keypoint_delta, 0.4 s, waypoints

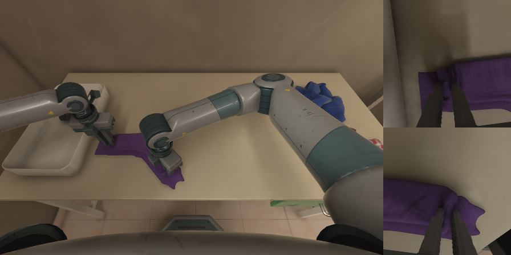R -86 605 231, 1 100 0, 68 0 -73, 15. L -340 605 346, 1 100 0, 100 -1 8, 16. Base. Head 0 55. Camera 1422, 0 82 57, 100 0 0

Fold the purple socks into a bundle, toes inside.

R505482496490499509506499491 L494484501509500499488499496 B500500500 E501500
